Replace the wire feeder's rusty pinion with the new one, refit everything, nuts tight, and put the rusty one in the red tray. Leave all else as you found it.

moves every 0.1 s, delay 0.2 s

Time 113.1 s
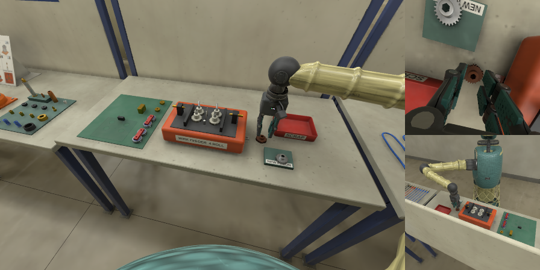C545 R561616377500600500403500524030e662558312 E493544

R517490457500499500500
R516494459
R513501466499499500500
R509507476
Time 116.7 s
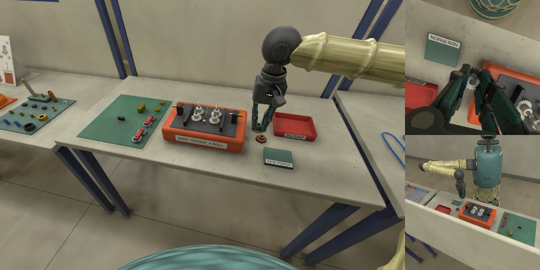C545 R544594362500600500402500522019e655546317 E493544

R453497520
R453501521
R453502521
R456505519
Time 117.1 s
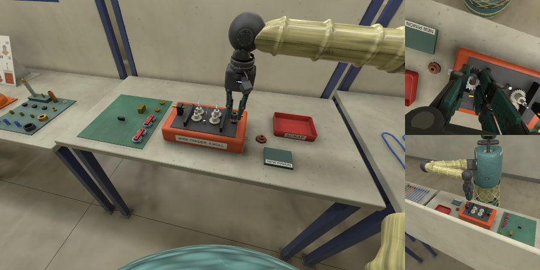C545 R524590371500600499402500522019e638539333 E493544

R462509517
R474516512
R485520506
R494518503e496511506
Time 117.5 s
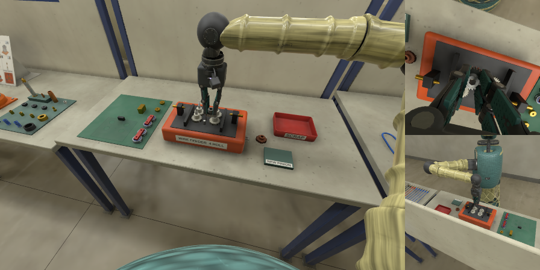C545 R506592379500600499402501522019e621535345 E493544

R499513501
R500507500
hold
hold
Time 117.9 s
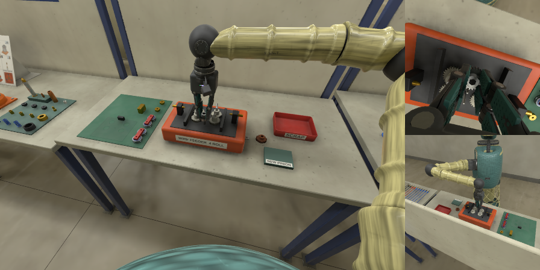C545 R502599381500600500402500522019e618538348 E493544

hold
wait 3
R500500499
R500502499
R500503500
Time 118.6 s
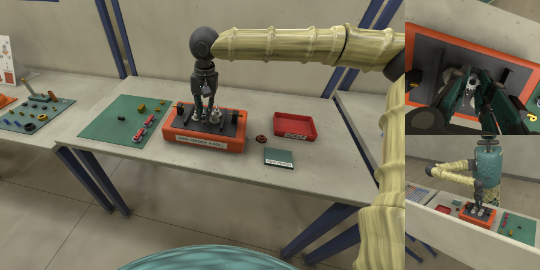C545 R502600381500600500402500522019e618538348 E493544

R500504500
R500505500
R500505500
R500504500
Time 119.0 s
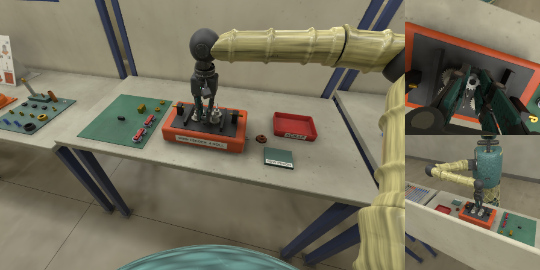C545 R502601381500600500402500522019e618539348 E493544

R500504499
R500504499
R500504499
R499504500
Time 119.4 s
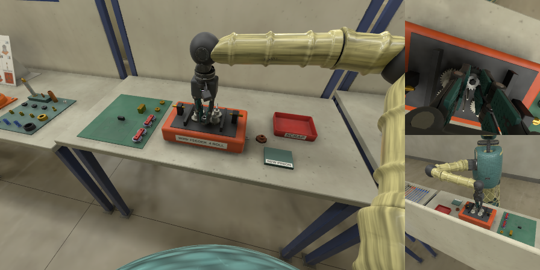C545 R502603381500600500402500522019e618540349 E493544

R499504499
R500504499
R500503499
hold
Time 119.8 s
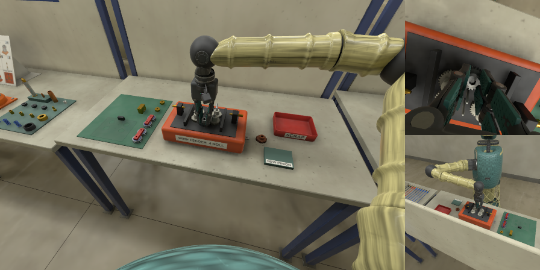C545 R502605381500600500402500522019e618541349 E493544

hold
R500499500
hold
hold
hold
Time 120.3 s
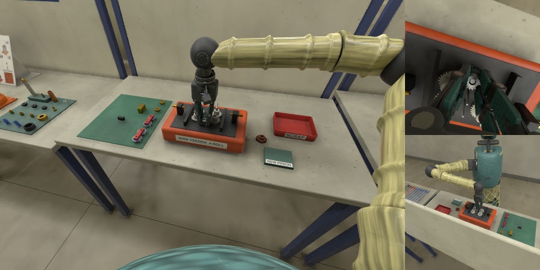C545 R502606381500600500402500522019e618541349 E493544

R499500500500500500510
hold
R500498499
R500493499
R500486499
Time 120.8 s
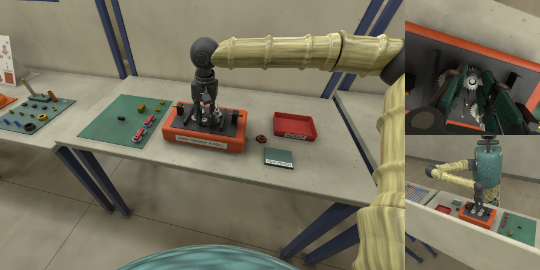C545 R502606381500600500402500522028e618541349 E493544

R499478500500500499493
R498474500500503499500
R494471502500511500500
R485473504500517500518
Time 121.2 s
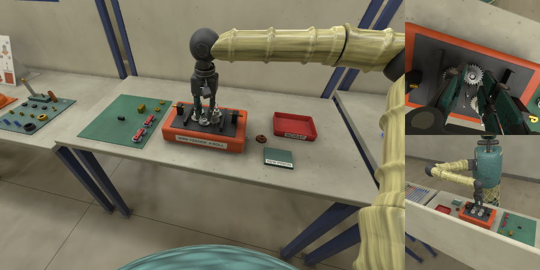C545 R502598381500600500403500523022e617537348 E493544

R469481508500518500500
R456489512500519500500
R450495514500519499500e452491518
R449498514500519500500e450493517
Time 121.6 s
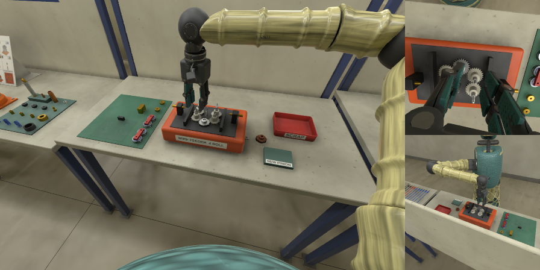C545 R492589383500600500411500545040e610531349 E493544

R449501514500519500500e449493514
R448503514501519500500e449494512
R448507514501519501500
R449512514501519501500
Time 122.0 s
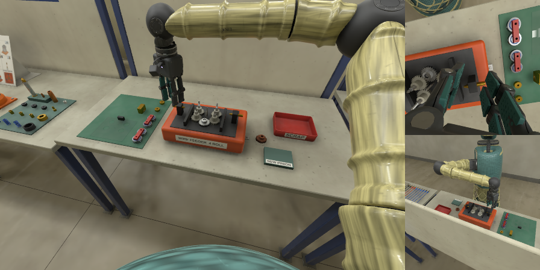C545 R471588389501600499427501568040e589527356 E493544

R451516514501519500500
R451518514501519500500
R451519514501519501500
R452520514501519501500
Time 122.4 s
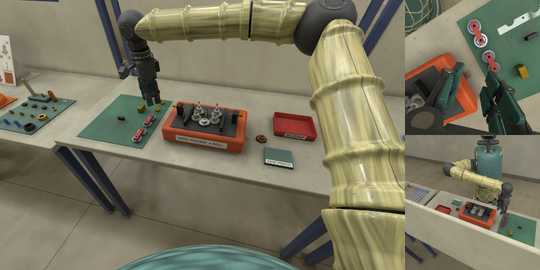C545 R446595396501600499453502588040e560527361 E493544

R452521514501519501500
R451520513502518501500
R452520513502518500500
R455520513501519500500
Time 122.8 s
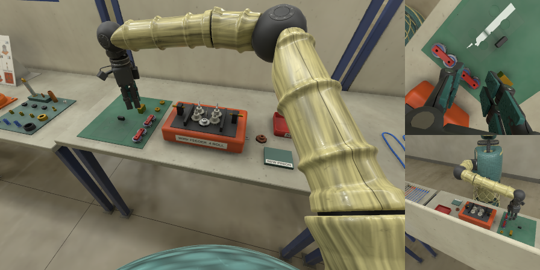C545 R428602401500600499476501597040e543531362 E493544

R463523511501519501500
R474523508501519501500
R487518504501519501500
R496513501501516501500
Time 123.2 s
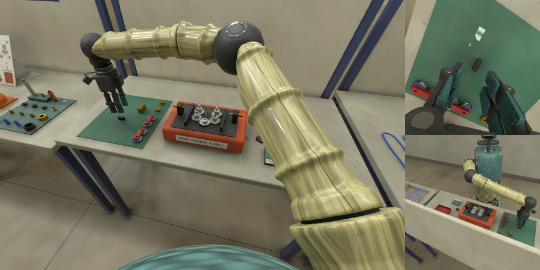C545 R410611406501600499504501600040e522538360 E493544

R500506500501509500500
hold
hold
hold
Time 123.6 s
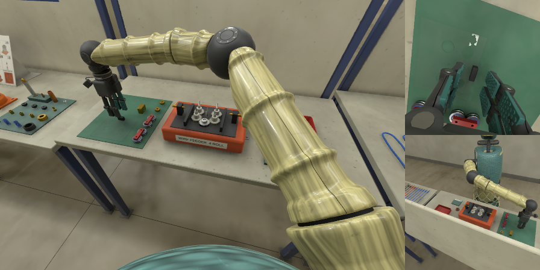C545 R408616407501600499522500597040e517541360 E493544

hold
hold
R500500500
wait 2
R500505500500500500486
R500511500
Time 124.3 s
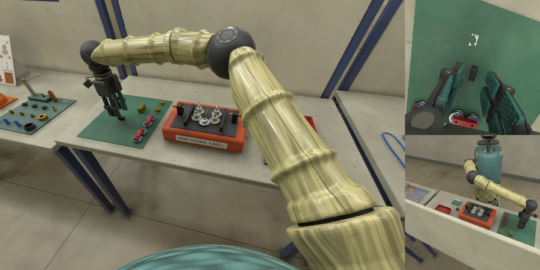C545 R408616407500600500522500597040e518541360 E493544

R500516500
R500517500
R500515500
R500510500
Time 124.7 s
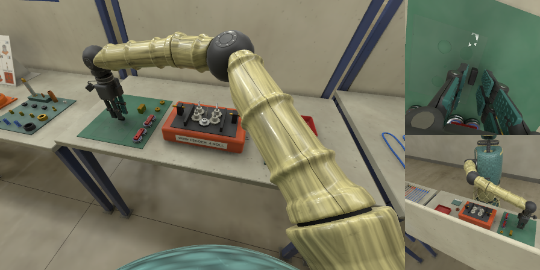C545 R408621407500600500522500597026e517543360 E493544

R500505500
hold
hold
R500500500501500501474
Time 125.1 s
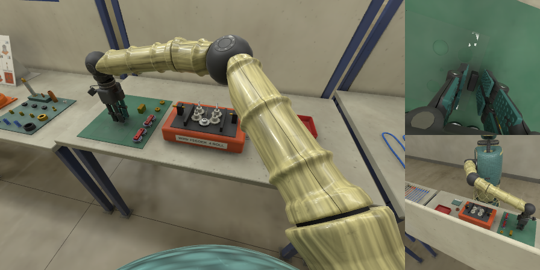C545 R408625407501600500522500597026e517546361 E493544

hold
R500499499500500500500
hold
R500498500
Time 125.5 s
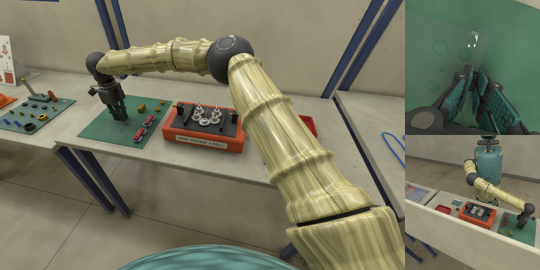C545 R408625407500600500522500597012e518545361 E493544

R500490500
R501480500
R506472499
R514468498
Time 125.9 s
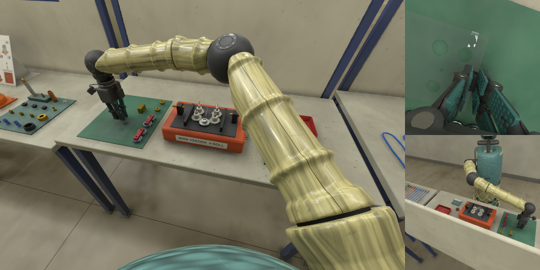C545 R408622407500600500522500597011e518545361 E493544

R527468499
R539469498
R545470497
R546471497
